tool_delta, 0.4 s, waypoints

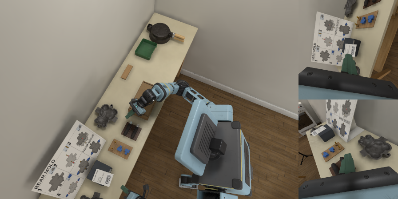R -94 1248 443, -67 56 -48, -58 0 81, 0. L -95 1201 10, -66 54 52, 51 83 -23, 0. Base. Camera 1399, 4 91 42, 100 -4 0

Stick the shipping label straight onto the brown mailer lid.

R500500501 L499506510502502500500 B500500500
